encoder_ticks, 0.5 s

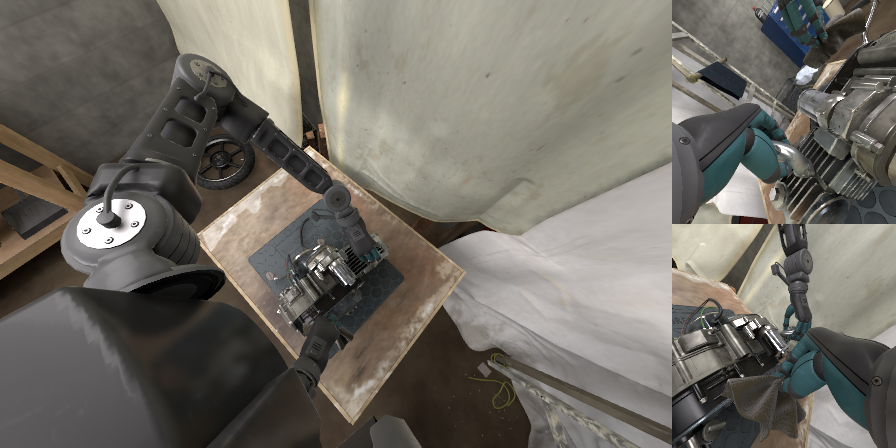R joints -32 25 -68 134 -59 -59 40, 159 36 221, 30 4 -95, 81 51 28, 0, tips 11 40 124, 22 50 126, 3 54 128, -12 47 122. L joints 79 64 -122 117 119 -19 -90, 368 151 194, 24 -19 -95, 18 97 -15, 21, tips 10 -31 123, 20 -65 125, 3 -69 125, -14 -84 121. Torso joints 310. Base. Camera 192 46 889, 21 31 -93, 83 -56 0
1682,2337,1275,3569,1375,1380,2506,0,11,40,124,22,50,126,3,54,128,-12,47,122,2942,2777,664,3377,3403,1836,1023,21,10,-31,123,20,-65,125,3,-69,125,-14,-84,121,310,0,0,2048

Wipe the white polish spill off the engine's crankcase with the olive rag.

1694,2367,1291,3596,1434,1390,2476,0,21,79,100,18,23,111,5,35,118,-12,47,122,2925,2786,680,3378,3427,1838,1005,6,30,-68,104,20,-40,115,4,-56,120,-14,-77,120,311,0,0,2048
